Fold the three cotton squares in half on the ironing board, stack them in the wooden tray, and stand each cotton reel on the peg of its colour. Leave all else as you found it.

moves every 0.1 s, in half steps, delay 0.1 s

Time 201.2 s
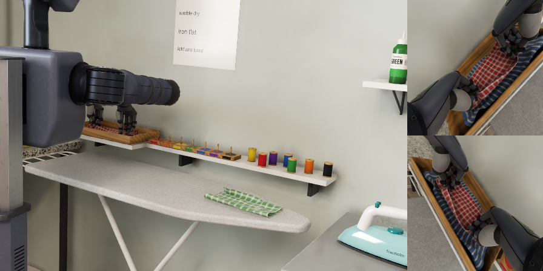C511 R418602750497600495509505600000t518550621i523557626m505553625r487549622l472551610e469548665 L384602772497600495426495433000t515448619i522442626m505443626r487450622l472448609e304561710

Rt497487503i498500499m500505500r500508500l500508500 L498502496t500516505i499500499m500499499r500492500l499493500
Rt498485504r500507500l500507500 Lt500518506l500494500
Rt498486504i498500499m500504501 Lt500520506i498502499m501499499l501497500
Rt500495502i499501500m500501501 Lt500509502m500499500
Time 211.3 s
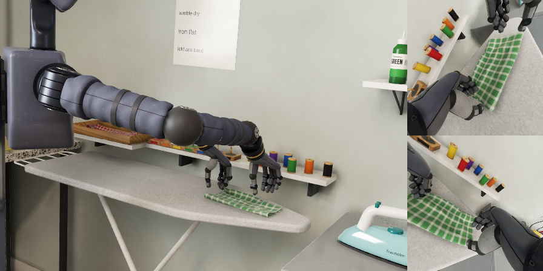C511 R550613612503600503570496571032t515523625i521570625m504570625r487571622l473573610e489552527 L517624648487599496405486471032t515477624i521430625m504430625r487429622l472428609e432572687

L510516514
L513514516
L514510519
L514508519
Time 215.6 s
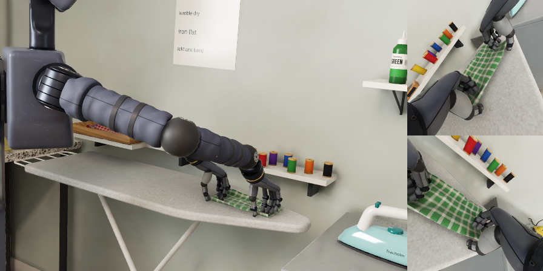C511 R551630609503600503570496571032t515523624i521570625m504570625r487571622l473573610e488559528 L516630636504600501404505471031t514476624i521430625m504430625r487429622l472428609e431578684

hold
Rt500502500r500497500l500497500 Lt501500500r500503500l500503500
Rt501506499i500498500m500499500r500495500l500494500 Lt501495500i500502500m500502500r500506500l500506500
R502508501t501512497i500495499m500497499r500495500 L503504502t501489498i500506499m500503499l500505500
R503508502t502520495i500491498m500495499 Lt502479494i499510497m500506498
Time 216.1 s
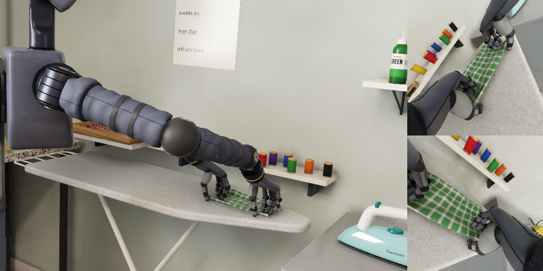C511 R551630609503600503571496571029t515525624i521569625m504570625r487567622l473569610e488559529 L516630636504600501404504471029t515474624i521431625m504431625r487434622l472432609e431578684

R503506502t502519495i500491498m500495499r500498500l500498500 L506504502t502479493i499511497m500507498r500502500l500502500
R502504501t502522491i499486496m500493498r500498500 Lt502486495i500508498r500502500l500502500
Rt502517493i499488496m500493498r500497500l500497500 L502500501t501491497i500506499m500505499r500503500l500503500
R502502501t501510496i500492498m500494499r500496500l500496500 Li500506499m500504500r500503500l500503500
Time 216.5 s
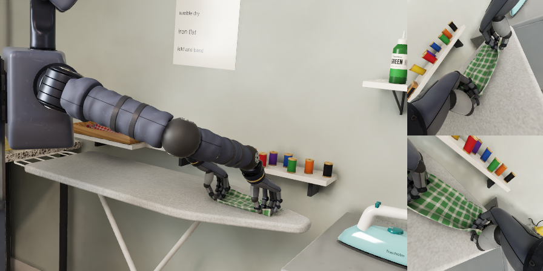C511 R551630610503600503570496571000t517546618i521559623m504563623r487564622l473566610e488560529 L517630636504600501404504471000t517455618i521441623m504438623r487437622l472435609e431578683

Rt501507498i500493498m500497500 L503500502t500495499r500503500l500503500
R502502504t500505499i500493499r500497500l500497500 Lt500496499m500502500r500503500l500504500
R502504504t500504499r500497500l500497500 L504502501t500497500i500505499m500501500r500503500
R502504504t500503500i500494499m500498500 L504502501t500499500r500503500l500503500
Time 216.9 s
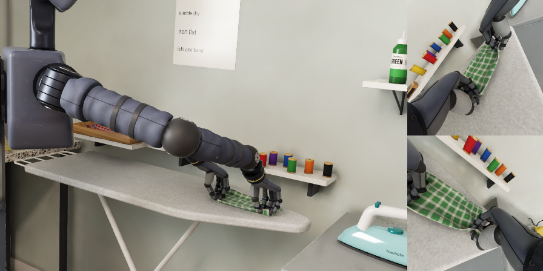C511 R552630610503600503571495571000t517545620i521559624m504560623r487559622l473561610e488560530 L517630636504600501404504471000t517454620i521441624m504441623r487441622l472440609e431578683

R502504504t500504499m500497500r500498500l500498500 Lt500497499m500501500
R505504503i500494498r500498500l500498500 L503502502t500496499i499506498m500502500r500502500
Rt500507497i499493497m500497499 L505502503t500493498i499507498m500502500
R502504504t501510496i499491497m500496499 L505502503t501487494i499511496m500504499l500501500
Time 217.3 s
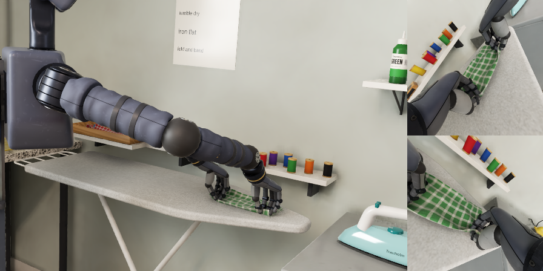C511 R552630611503600503571495571000t517545620i521558624m504559624r487557622l472559610e488560530 L518630636504600501404504471000t517455620i521442624m504442623r487443622l472441609e431577683

R502504504t501514494i499489496m500495498r500499500 L504502501t502483492i500514495m500505498r500501500
R503504502t503521489i500485494m500493497 L504502501t502481490i500515494m500505498l501502500
R503504502t503525486i500482492m501492496r500499500l500499500 L505502503t503477488i499518493m500506498r500501500
R504504505t504527484i499481491m501491496r500499500 Lt503477487i498519492m501506498r500502500l500502500
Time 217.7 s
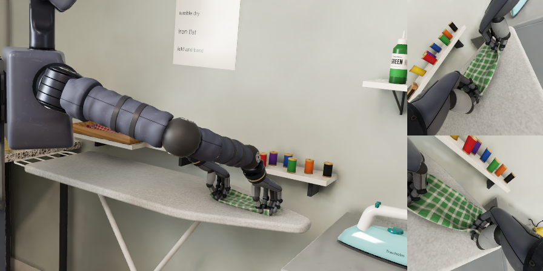C511 R553630611503600503570495571000t517545620i521558624m504558624r487556622l473558610e489560531 L518630637504600501405505471000t516452620i522442624m504445623r487444622l472443610e431577682

Rt503528484i497480491m501490496r500499500l500498500 L503502502t504476486i498520492m501507498
R502504504t503528483 L503504502t505474484i499522490m501508496r500502500l500502500
Rt504528483i501479491r500499500 L503504502i500523490m500508496
Rt506529483m500490496r500499500 Lm500509496r500501500
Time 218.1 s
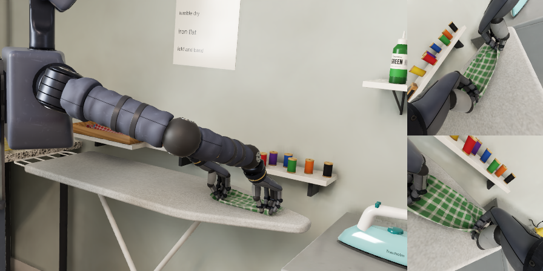C511 R553630612503600503570495571000t515546620i516559624m504558624r487555622l472556610e489560532 L519630637504600501405505471000t516451620i521442625m504445624r487447622l472445610e432577682

Ri504478491 Lt504474483r500501500l500501500
Rr500499500l500499500 Lt504473483i497523490r500501500
Ri503477490m501489495 Lr500501500l500501500
Rt505530482r500499500 Lr500501500
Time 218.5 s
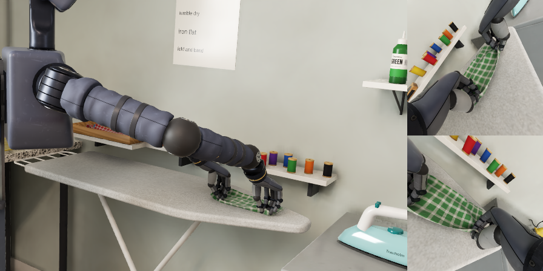C511 R553630612503600503570495571000t515546621i518559625m503558625r487554622l472556610e489560532 L519630637505600501405505471000t516451620i521442625m503447623r487448622l472446610e432577682

Li499524489m502508496r500501500l500501500
R501506503t502529482l500499500
Ri495477490m501493497r500499500
R501502503 L502502504
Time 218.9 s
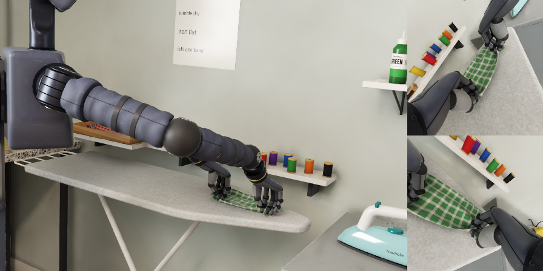C511 R553630611503600504571495571000t517549620i524559625m504553623r487553622l472554610e489560532 L519630637505600501404505471000t515451620i520442625m505447623r487449622l472447610e432577682

R501496503 L502494504
R503488502i498475489r500499500l500499500 L502486504
R503480502t504527483 L502478504
R502474504 L501474503
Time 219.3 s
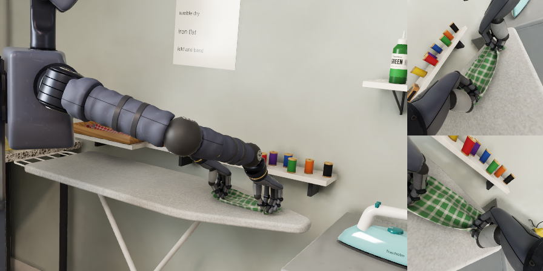C511 R554628612503600503570496571000t518550620i522560626m504553623r487552622l472554610e489559532 L520628638504600501405504471000t516451620i520442625m505447623r487449622l472447610e432576682

R502470504 L501472503t505472482
R502470504t502527483m500493497r500499500 L502472504
R502472504i496474488 L502472504e508480505
R502476504l500499500 L502474504
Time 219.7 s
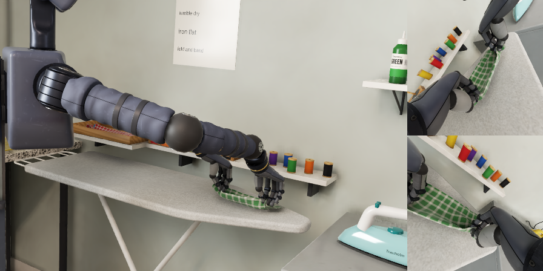C511 R554622613503600503570496571000t519550620i523560626m504551623r487551622l472553610e490557531 L520622638504600501404504471000t515451620i520442625m505447623r487449622l472447610e432574684

R501480503t502527483 L502480504
R500484500i497473488 L501486503
Rm501493497 L500492500
R502498501
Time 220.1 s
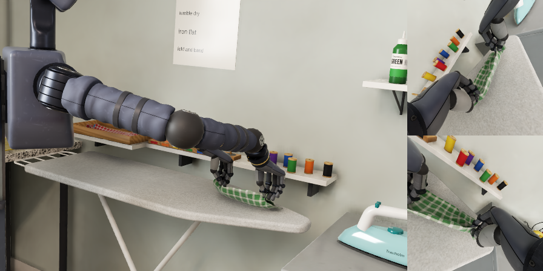C511 R554618613503600503570496571000t518550620i523560626m504551623r487551622l472552610e490555531 L520618639504600501404504471000t515451620i520442625m505447623r487449622l472447610e433571685

Rt502528482r500499500 L500500500
Rl500499500
hold
hold
R502490504 L502490504
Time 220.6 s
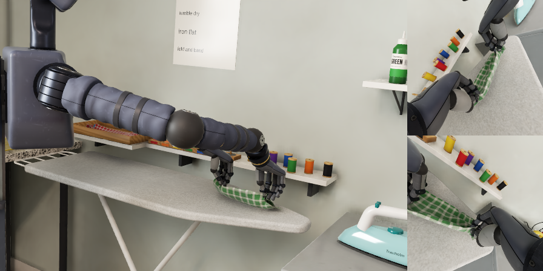C511 R554618613503600503570496571000t519550620i524560626m504550623r487550622l472552610e490555531 L520618639504600501404504471000t515451620i520442625m505447623r487449622l472447610e433571685

R506478509 L505478508
R507470512 L507470512
R506468513 L507468512
R507464514 L508466513
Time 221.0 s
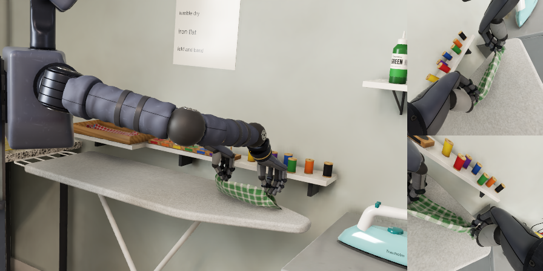C511 R556613615503600503571496571000t519550620i524560626m504550623r487550622l472551610e491553532 L522613640504600501404504471000t515451620i520442625m505447623r487449622l472447610e434569686

R506462516500502500500 L506464513
R503462514 L505460515500502500500
R501458513 L505456515
R498456511498502499500 L502456516500502500500
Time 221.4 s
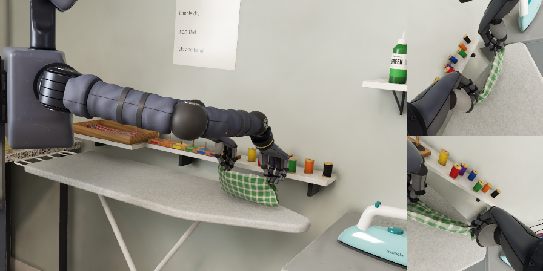C511 R557605618503600503571496570000t519550620i524560626m504550623r487550622l472551610e492550535 L523605644504600501404504471000t515451620i520442625m505447623r487449622l472447610e435566687

R495454508 L500456514500502500500e502472516
R489452510500504500500 L498452518500504500500
R483450511503506499500 L492450519502506501500
R476450511501510498500 L488450523503510499500
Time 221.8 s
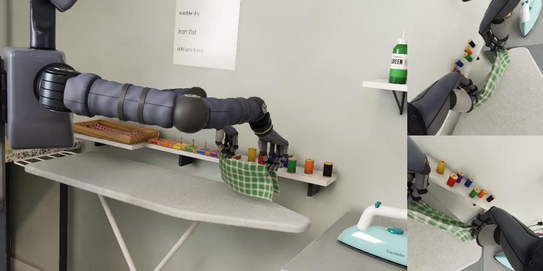C511 R555593621503600503573495568000t519550620i524560626m504550623r487550622l472551610e492545535 L523593648504600501403504475000t515451620i520442625m505447623r487449622l472447610e435559692

R471448512500512500500 L483450527501512498500
R465450513500514500500 L479448529500512500500
R463452517501514498500 L476452530502514501500
R461454515501514498500e500470500 L476454530503514499500e491490521
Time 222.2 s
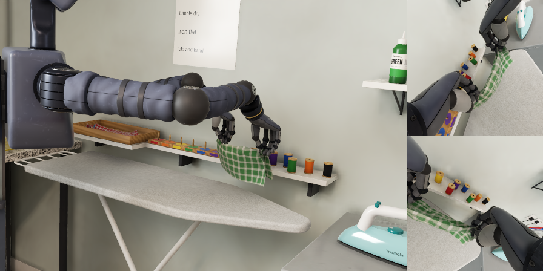C511 R548582624505600503580494560000t519550620i524560626m504550623r487550622l472551610e492540534 L518582654505600502401505484000t515451620i520442625m505447623r487449622l472447610e431555699

R461458515502514501500 L476458530503514499500e479480536
R460460517502514501500 L475462531501516498500m500509496r500501500
R456462519501514498500 L473464535501516498500i499524489
R453464522501516498500 L473466535502514501500
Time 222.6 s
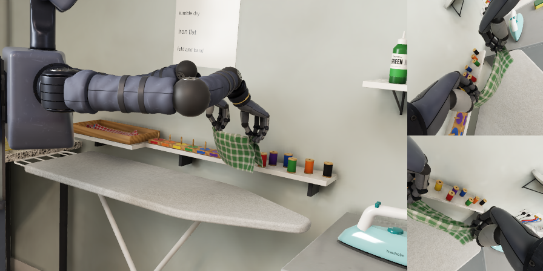C511 R540575627505600504585493552000t519550620i524560626m504550623r487550622l472551610e492536535 L514575660506600503400506494000t515451620i520442625m504447624r487449622l472447610e427552706

R450468522500516500500 L473468535503514499500l500501500
R450472522500514500500 L471470534501516498500i497524489
R451476521501514498500 L470474535501516498500
R453480522501514498500 L471480534503514499500
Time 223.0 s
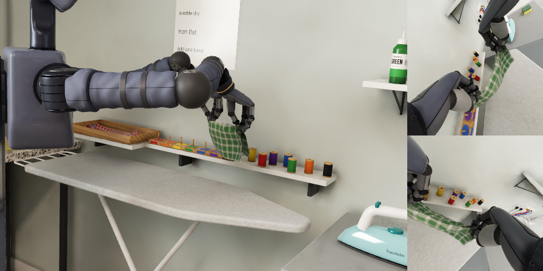C511 R529568632507600504590492542000t519550620i524560626m504550623r487550622l472551610e493531539 L508568668507600504400507506000t516451620i523443626m504446624r487450622l472448610e421550713

R453482522501514498500 L472482532501514498500
R453486522501514498500 L473486530500514500500t504471482m501510495
R455488521498514499500 L476488530500514500500
R458490520498512499500 L477490528501512498500
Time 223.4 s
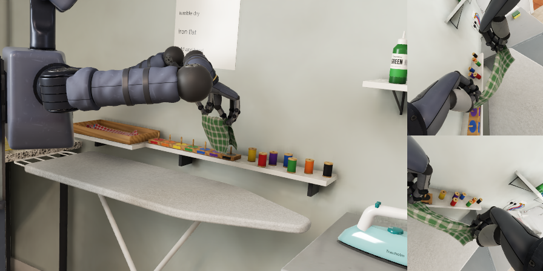C511 R518564637509600504595490530000t519550620i524560626m504550623r487550622l472551610e493527547 L501564675509600504402508518000t516451620i523443626m504446624r487450622l472448610e413549720

R459492519501512498500 L477492528501512498500
R461492520501512498500 L476492525501512498500
R462492518500510500500 L479494522501510498500r500501500e471496519
R466494516500510500500 L481494521498510499500
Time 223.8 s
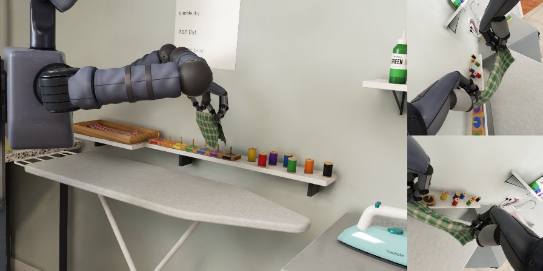C511 R510562641510599504597489523000t519550620i524560626m504550623r487550622l472551610e493526552 L497562680510599504404509525000t516451620i523443626m505446624r487450622l472448610e408550724

R469496515499508497500 L481496521498508499500
R472498513499508497500 L484498518501508498500
R476500511500506500500 L486498515501508498500
R486500507500504500500
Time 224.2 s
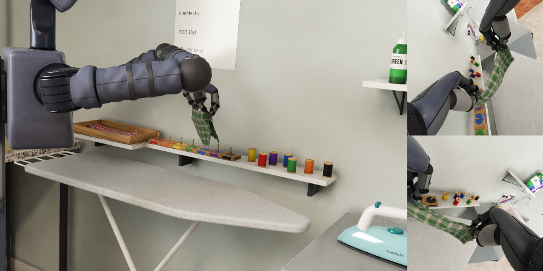C511 R503562644512599503598488516000t519551620i524560626m504550623r487550622l472551610e493524560 L493562685512599503406510532000t516451620i523443626m505446624r487451622l472448610e401550728

L499500502
hold
hold
hold
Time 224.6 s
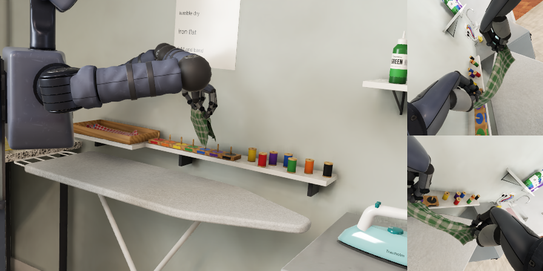C511 R503562645512599503598488515000t519551620i524560626m504550623r487550622l472551610e493523561 L493562685512599503406510533000t516451620i523443626m505446624r487451622l472448610e401550728

hold
hold
hold
hold
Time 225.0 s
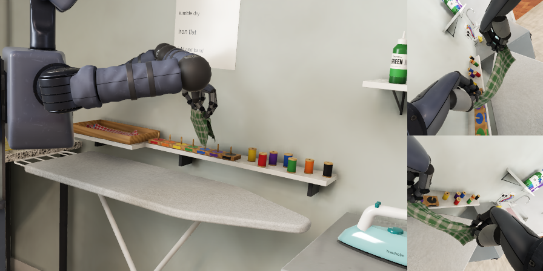C511 R503562645512599503598488516000t519551620i524560626m504550623r487550622l472551610e493523561 L492562685512599503406510533000t516451620i523443626m505446624r487451622l472448610e401550728

B500500502
B500500511
B500500523
R498500503 L495500504 B500500535
B500500546
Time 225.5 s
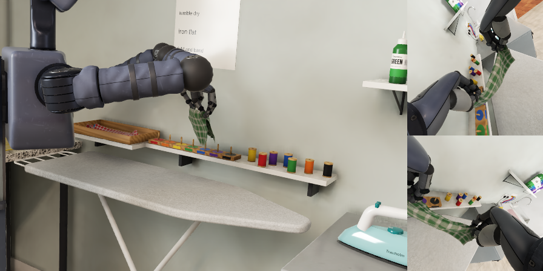C511 R501562648512599503597488519000t519551620i524560626m504550623r487550622l472551610e494523565 L490562689512599503405510530000t516450620i523443626m505446624r487451622l472448610e397550729

Lt505472482i496524488 B500500555
R496498502 B500500563
L499500502 B500500569
Ri495472488 B500500573
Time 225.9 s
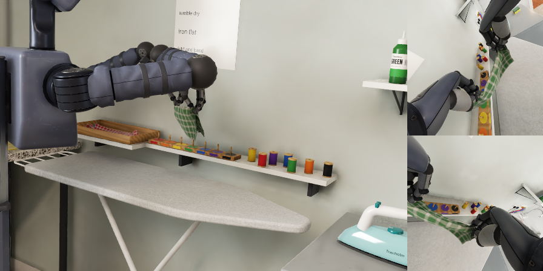C511 R491562669511599505593488534000t519551620i524560626m504550623r487550622l472551610e497523585 L473562707511599505401510514000t516450620i523443626m505446624r487451622l472448610e375550731

R499500502 B500500576
B500500577
Ri496472487 B500500576
B500500572
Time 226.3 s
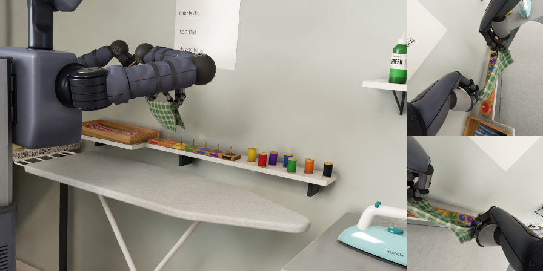C511 R468562698509599508581488557000t518550620i523560627m504550623r487550622l472551610e495523622 L441562730509599508401510488000t516450620i523443626m505446624r487451622l472448610e336550726

L499498497 B500500567
B500500561
B500500553
B500500543
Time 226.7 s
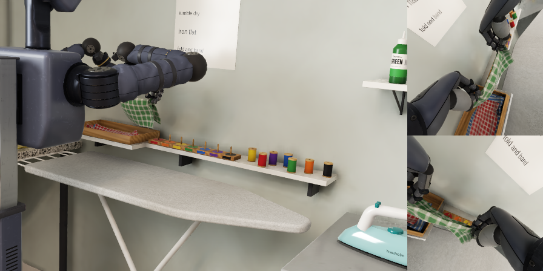C511 R448562713508599509570488571000t517550620i522560627m504550623r487550622l472551610e490523640 L416562740508599509405510471000t516450620i524443626m505446624r487451622l472448610e317550719

R502500497 L503500499 B500500531
R505500496 L504500498 B500500520
hold
L506500499
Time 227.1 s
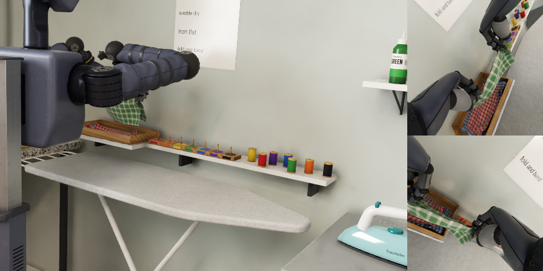C511 R436562720507599510562488577000t518550620i522560627m504550623r487550622l472551610e485523652 L401562744507599510409511461000t516450620i524443626m505447624r487451622l472448610e305550713

hold
hold
hold
hold
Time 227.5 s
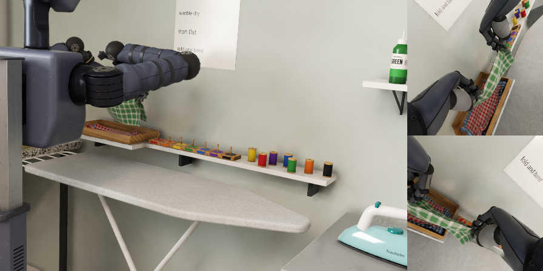C511 R436562720507599510562488577000t518550620i522560627m504550623r487550622l472551610e485523652 L401562744507599510409510461000t516450620i524443626m505447624r487451622l472448610e305550713

hold
hold
hold
hold
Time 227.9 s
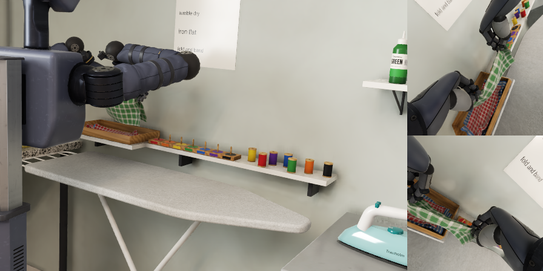C511 R436562720507599510562488577000t518550620i522560627m504550623r487550622l472551610e485523652 L401562744507599510409510461000t516450620i524443626m505447624r487451622l472448610e305550713

hold
R499498509501498498500 L497500508501498498500
R497498519502494497500 L495498518504498498500
R495498526502492497500 L495498526504498498500
R495498530505492496500 L495498530504496498500
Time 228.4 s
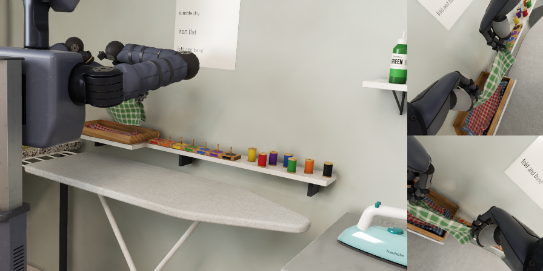C511 R436562723508599511560486579000t518550620i522560627m504550623r487550622l472551610e484523653 L401561746508599512409512460000t516450620i524443626m505447624r487451622l472448610e305550713

R495498533505490496500 L495498533505494496500
R494498534505490496500 L494498534506496494500
R495498537506490494500 L495498537506496494500
R494500542507488493500 L493500541508494495500
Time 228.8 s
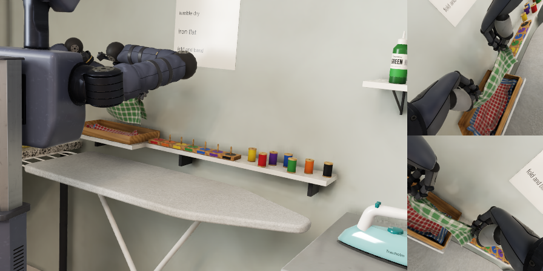C511 R435561730510598514554482582000t518550620i522560627m504550623r487550622l472551610e482523655 L400561753510598515411516458000t516450620i524443626m505447624r487451622l472448610e304551713

R495500544507488493500 L493500543508494495500
R496500543507488493500 L495500544508496495500
R498500544507488493500 L498498544509496494500
R497500546507488493500 L498500544509494494500
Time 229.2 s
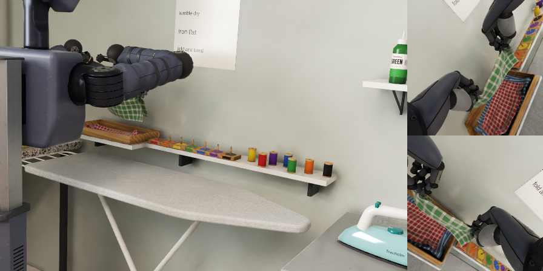C511 R434561740514597520546476586000t518550620i522560627m504550623r487550622l472551610e479524657 L399561763513597520413521456000t516450620i524443626m505447624r487451622l472448610e305552713

R497500546509488494500 L495502544507494493500
R498502544509488494500 L497502546507496493500
R498506544507490493500 L498506544509496494500
R501508543508490491500 L499510542509496494500
